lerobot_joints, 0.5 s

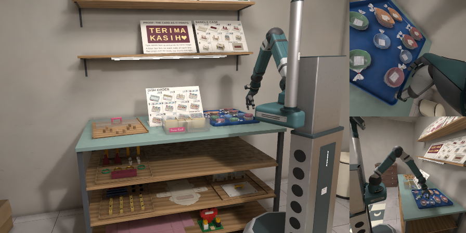R joints 26 32 111 14 -4, 541 -212 104, -24 7 -97, 89 -37 -25, 50, tips 15 2 124, 15 91 126, 6 44 74. Torso joints 645. Base. Camera -766 1223 466, 84 -49 -22, -51 -86 -3
{"j1.pos": 25.6, "j2.pos": 32.0, "j3.pos": 110.6, "j4.pos": 14.0, "j5.pos": -3.6, "grip.pos": 52, "thumb_x.pos": 14.6, "thumb_y.pos": 2.5, "thumb_z.pos": 124.3, "index_x.pos": 14.8, "index_y.pos": 90.9, "index_z.pos": 125.5, "middle_x.pos": 6.4, "middle_y.pos": 43.7, "middle_z.pos": 74.3, "t1.pos": 644.8, "forward.pos": 0.0, "left.pos": 0.0, "turn_left.pos": 0.0}

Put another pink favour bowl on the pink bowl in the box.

{"j1.pos": 24.5, "j2.pos": 27.6, "j3.pos": 123.5, "j4.pos": -9.8, "j5.pos": 1.6, "grip.pos": 52, "thumb_x.pos": 14.7, "thumb_y.pos": 2.2, "thumb_z.pos": 124.3, "index_x.pos": 14.9, "index_y.pos": 91.1, "index_z.pos": 125.5, "middle_x.pos": 6.4, "middle_y.pos": 43.8, "middle_z.pos": 74.4, "t1.pos": 644.8, "forward.pos": 0.1, "left.pos": 0.0, "turn_left.pos": 0.0}
